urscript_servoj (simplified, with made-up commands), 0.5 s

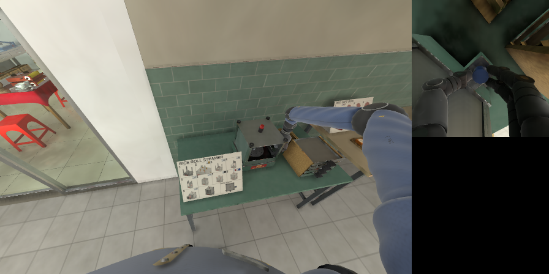R joints 83 35 -126 53 -54 18 -123, 918 -505 97, 0 1 -100, -51 -86 -1, 27, tips 0 -27 176, 15 22 178, -15 22 178. Torso joints 897. Base. Camera 140 -1 975, 70 7 -72, 10 -100 -1
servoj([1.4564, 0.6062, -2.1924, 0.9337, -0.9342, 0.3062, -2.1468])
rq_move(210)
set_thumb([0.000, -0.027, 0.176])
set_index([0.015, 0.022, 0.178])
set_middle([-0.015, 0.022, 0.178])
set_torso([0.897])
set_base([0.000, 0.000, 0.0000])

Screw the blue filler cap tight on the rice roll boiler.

servoj([1.4117, 0.6235, -2.0675, 0.9098, -1.0063, 0.2422, -1.7824])
rq_move(237)
set_thumb([0.000, -0.011, 0.171])
set_index([0.015, 0.011, 0.175])
set_middle([-0.015, 0.012, 0.174])
set_base([0.000, 0.000, -0.0001])
